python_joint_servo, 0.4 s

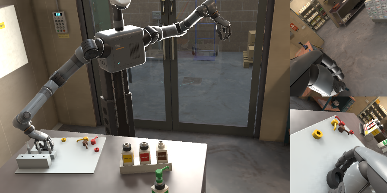R joints -35 40 40 72 92 -83 -114, 128 -634 896, 9 -7 -99, 64 77 0, 54, tips 16 11 123, 27 82 125, 6 82 125, -13 40 67. L joints -25 81 54 118 74 -91 37, 426 538 1379, 0 0 -100, -90 -44 0, 5, tips 17 -36 124, 24 -57 125, 6 -57 125, -13 -40 67. Torso joints 855. Base. Camera 1709 -929 1906, -75 49 -43, 57 82 -7
right.servo_j([-0.607, 0.692, 0.699, 1.262, 1.607, -1.448, -1.983])
right.gripper.move(0.054)
right.move_thumb(0.016, 0.011, 0.123)
right.move_index(0.027, 0.082, 0.125)
right.move_middle(0.006, 0.082, 0.125)
right.move_ring(-0.013, 0.040, 0.067)
left.servo_j([-0.442, 1.408, 0.945, 2.065, 1.290, -1.586, 0.640])
left.gripper.move(0.005)
left.move_thumb(0.017, -0.036, 0.124)
left.move_index(0.024, -0.057, 0.125)
left.move_middle(0.006, -0.057, 0.125)
left.move_ring(-0.013, -0.040, 0.067)
torso.move(0.855)
base.move(0.000, 0.000, 0.000)

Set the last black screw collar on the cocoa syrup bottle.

right.gripper.move(0.039)
right.move_thumb(0.016, 0.019, 0.123)
right.move_index(0.026, 0.073, 0.125)
right.move_middle(0.006, 0.073, 0.125)
right.move_ring(-0.013, 0.040, 0.066)
left.move_middle(0.006, -0.058, 0.125)
left.move_ring(-0.013, -0.041, 0.067)
